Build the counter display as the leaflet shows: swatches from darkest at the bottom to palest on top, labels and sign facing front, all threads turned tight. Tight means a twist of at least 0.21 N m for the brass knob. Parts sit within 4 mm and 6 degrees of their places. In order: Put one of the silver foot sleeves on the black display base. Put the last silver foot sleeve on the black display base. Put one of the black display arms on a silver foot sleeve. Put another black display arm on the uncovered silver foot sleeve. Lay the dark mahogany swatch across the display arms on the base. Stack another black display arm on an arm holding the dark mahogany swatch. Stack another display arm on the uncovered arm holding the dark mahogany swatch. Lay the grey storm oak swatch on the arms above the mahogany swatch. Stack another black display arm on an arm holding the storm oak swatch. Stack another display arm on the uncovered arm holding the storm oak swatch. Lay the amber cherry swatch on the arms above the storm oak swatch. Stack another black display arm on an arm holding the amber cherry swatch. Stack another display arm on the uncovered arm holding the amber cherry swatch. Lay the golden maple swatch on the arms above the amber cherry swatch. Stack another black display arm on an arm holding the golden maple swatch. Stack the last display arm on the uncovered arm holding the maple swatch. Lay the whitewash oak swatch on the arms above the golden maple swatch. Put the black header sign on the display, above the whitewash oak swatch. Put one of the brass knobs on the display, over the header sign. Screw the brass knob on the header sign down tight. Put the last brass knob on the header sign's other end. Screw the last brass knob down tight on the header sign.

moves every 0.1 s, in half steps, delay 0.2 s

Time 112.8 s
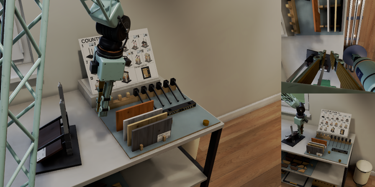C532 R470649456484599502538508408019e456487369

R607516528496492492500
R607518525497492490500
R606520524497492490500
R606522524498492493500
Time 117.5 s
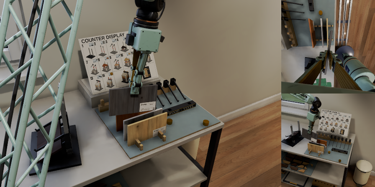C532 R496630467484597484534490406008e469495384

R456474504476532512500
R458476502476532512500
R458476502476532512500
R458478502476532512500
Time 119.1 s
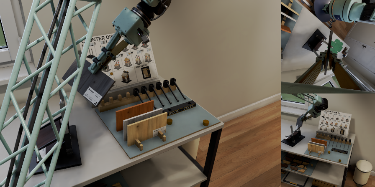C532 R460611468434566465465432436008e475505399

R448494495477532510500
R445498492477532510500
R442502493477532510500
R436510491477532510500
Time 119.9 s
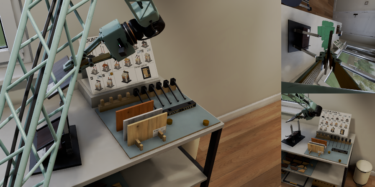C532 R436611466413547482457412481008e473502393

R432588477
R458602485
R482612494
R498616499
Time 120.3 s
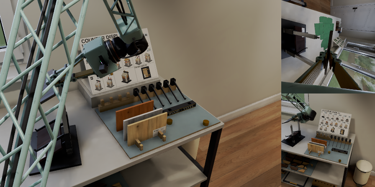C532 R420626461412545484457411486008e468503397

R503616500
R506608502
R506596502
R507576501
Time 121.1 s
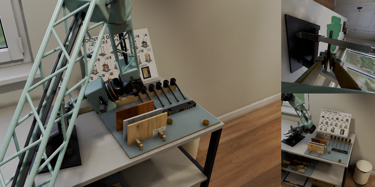C532 R419666460412544484458410486008e476524421

hold
hold
hold
R502508501499500502500
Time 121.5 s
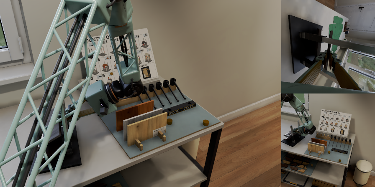C532 R420668461412545484457411486008e477525422

R503518500
R503524500499500504500
R501522498
R498520499
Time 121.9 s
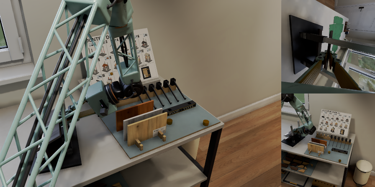C532 R420670461412545484457411486008e477527423

R497516498
hold
hold
hold
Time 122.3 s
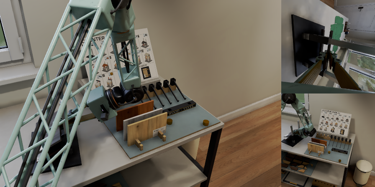C532 R420674460411544484458410486008e478530427

R500500500500500500510
R500500500500500500509
hold
hold
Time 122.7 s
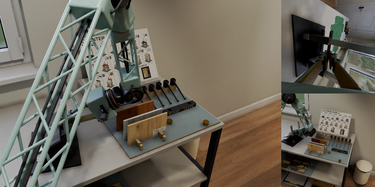C532 R420675460412544484458410486008e478530426

hold
hold
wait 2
R522490504
R541480509
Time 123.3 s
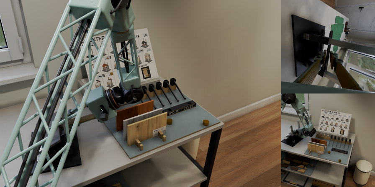C532 R420675460412544484458410486018e478530427

R552476515510498497500
R545482520521494496500
R545486527532490495500
R544490534538486494500
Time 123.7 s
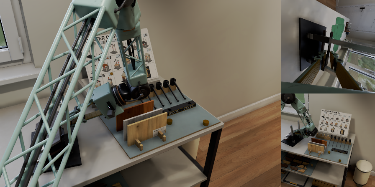C532 R428671462412546485457412482018e482528424

R538492535541484494500
R536496536539484492500
R536496536539484492500
R534496537540482491500
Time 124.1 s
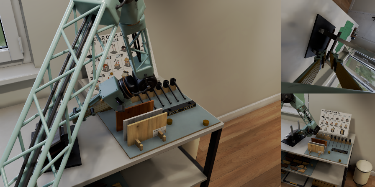C532 R437669469416553490457422455018e483525419

R531498535539482490500
R530498533539482490503
R530498533539480490500
R530496533537478488503
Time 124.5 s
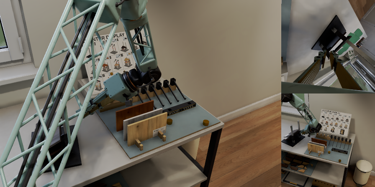C532 R444668476420560494460440430018e484523417

R528498532536478490500
R527498531536478490500
R527500531536478490500
R525498530534478489500
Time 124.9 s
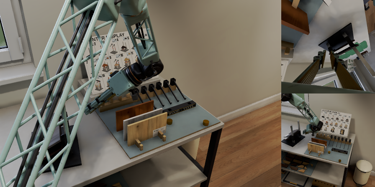C532 R450668483425566498470464411022e483521415

R527500531534476486500
R527498531534476486503
R525498533533474487500
R525498530533474487500
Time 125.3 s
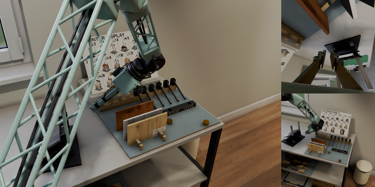C532 R456668489431572502485489402022e483520414

R524500531533474487500
R525498530533474487500
R527500531531474486500
R525500530530472485500
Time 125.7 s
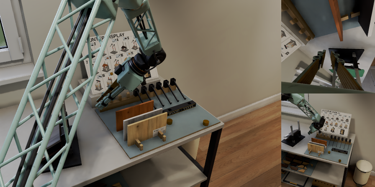C532 R461667496436577507505513401025e482519413

R525498530530472485503
R525498533530472485500
R525498530530472485500
R525500530530472485504
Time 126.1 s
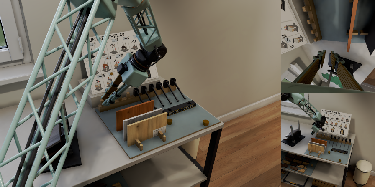C532 R466667502442581510528531409025e482519413

R527500531528470484500
R527498531528470484500
R524500531526470483500
R525498530526470483500
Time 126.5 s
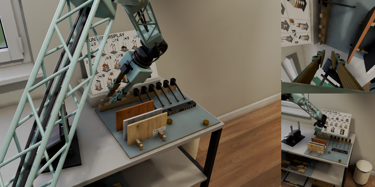C532 R472667508448584515550544426029e481518413

R527500534526470483500
R527500531526470483500
R527498531525470481500
R525498533525468481500
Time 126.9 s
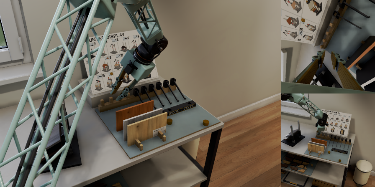C532 R477667515454587519570549448029e481519414

R529498535523468480500
R529500535523468480500
R527500534523470480500
R529500535523470480500
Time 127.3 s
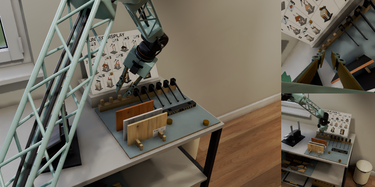C532 R483666521460589523586545475029e481520415

R530502536520468480500
R530502539520468480500
R529504541522468479500
R530504539520468478500
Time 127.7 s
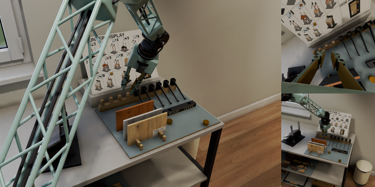C532 R489666529466590528594534503029e482521416

R532504543520468478500
R533506546520470478500
R531510547520470478500
R528514545516472480500
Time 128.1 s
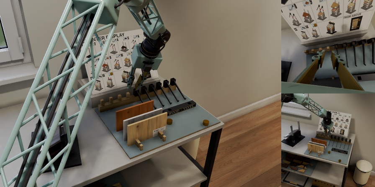C532 R496667537472590532594518530029e483524419

R520520539514478483500
R511518529510484487500
R502518517506492492500
R499516512504498495500
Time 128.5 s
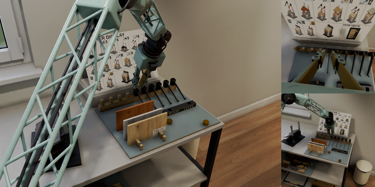C532 R501670546477590536587503548029e484529423

R498508503
R499504502
R500500500
R500500500500500500500
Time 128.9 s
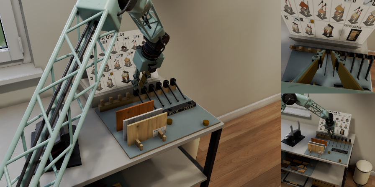C532 R501673548479590537586499551029e484531425

hold
hold
R496516505
R493532512
R489544517
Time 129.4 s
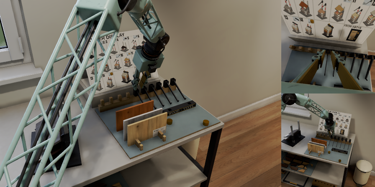C532 R501673548479590537586499551029e483531425

R490540515
R493530512
R495522509
hold
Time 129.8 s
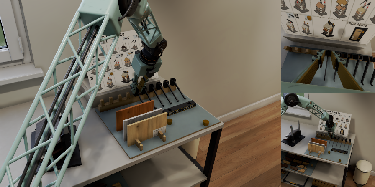C532 R499681551479590537586500551029e484536429

R499504502
hold
R500500500502500501480
hold
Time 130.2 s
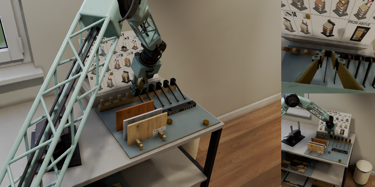C532 R499683552479590537586499551029e484538431

hold
hold
hold
hold
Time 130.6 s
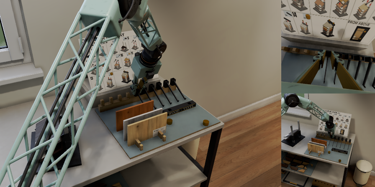C532 R499683552478590538586500551022e484537431

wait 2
R500480500
R500460500
R500442500
R497442498498502499500
R487438487498508499500
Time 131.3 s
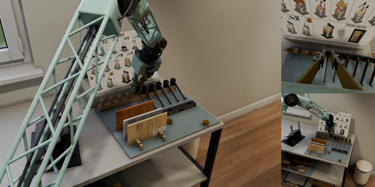C532 R499678552478590538586499551022e483535429

R474434475500516500500
R458430460500524500500
R447426448497528500500
R439424442496532499500
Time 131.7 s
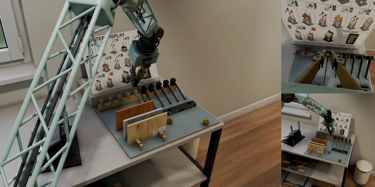C532 R496665548481590540590499543022e479527423

R437428441496534499500
R436432439494536501500
R439436442496538502500
R442442447494536501500
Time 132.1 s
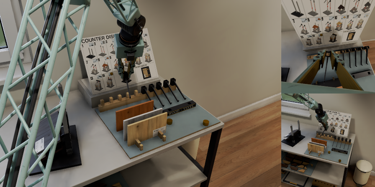C532 R483650537492590544598499521022e466510408

R445446450494534501500
R449448452494534501500
R450448453497534500500
R449448452497536500500
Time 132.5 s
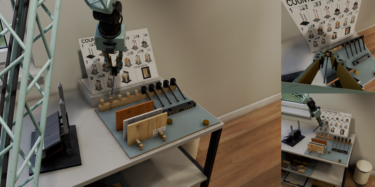C532 R471638526502590544600501495022e454498393

R450448453496536499500
R450448451496538499500
R450448451496538499500
R447444448497538500500
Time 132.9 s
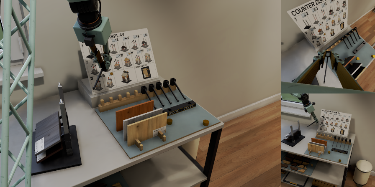C532 R460627516513590542595501469022e444491381

R445444450497538500500
R444444448496540502500
R444444448494540501500
R443444446494540501500
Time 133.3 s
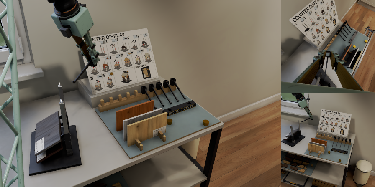C532 R449616505523590537583502445022e436486370

R439446442496540499500
R434452438496538499500
R429462435494538501500
R432482434494536501500
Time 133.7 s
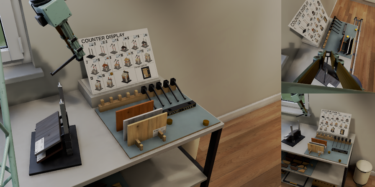C532 R437604493531590529565502424022e430483362

R437512441496532502500
R450548456496528502500
R468574470496526502500
R482580484496524502500
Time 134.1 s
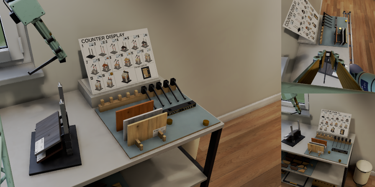C532 R423603481537591521545502411022e425482358

R492568494496518502500
R498548499
R500528500499504502500
R498512499
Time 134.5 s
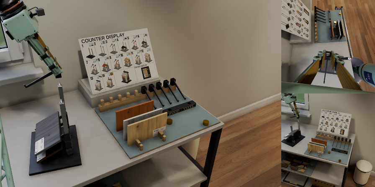C532 R420617477540591513531500405022e420486366

hold
R500500500
hold
hold
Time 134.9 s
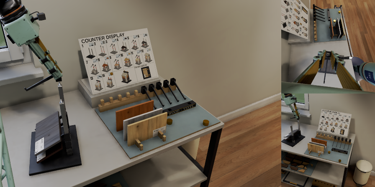C532 R420620477539591512530500405022e419487369

hold
R501510498
R501520498
R502526501
R500526500
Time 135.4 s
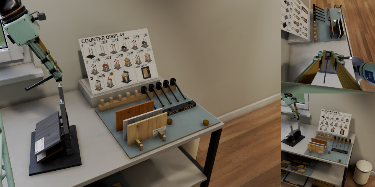C532 R420621477539591512530500405022e419487369

R500526500
R500528500
R500542500
R500558500
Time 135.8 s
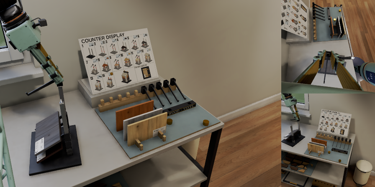C532 R420626477540591512530500405022e418488371

R500578500
R500590500
R500596500
R500588500
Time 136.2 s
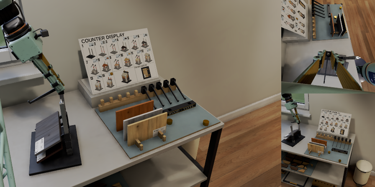C532 R420638477540591512530500405022e416491377

R500572500
R501554498
R501538498
R500526500
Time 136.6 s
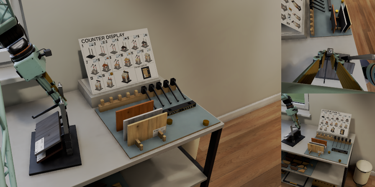C532 R420656478540591512530499405022e413496388

hold
hold
R500504500
hold
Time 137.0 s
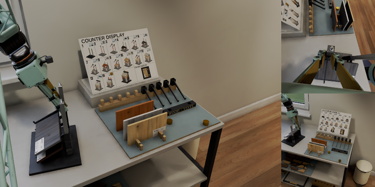C532 R420662477540591512530500405022e412498391

R500500500
hold
hold
hold
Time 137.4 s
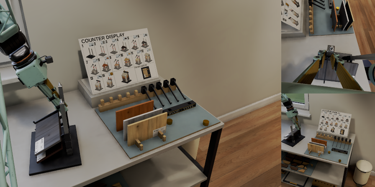C532 R420662477540591512530500405022e412498391

R500500500500500500510
R500500500500500500509
hold
hold
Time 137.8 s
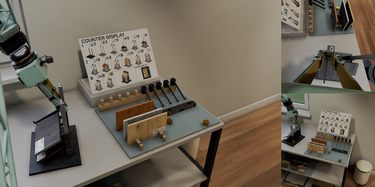C532 R420662477539591512530500405022e412498390

hold
hold
R491482498
R482462494498498499500
R470434489497492500500
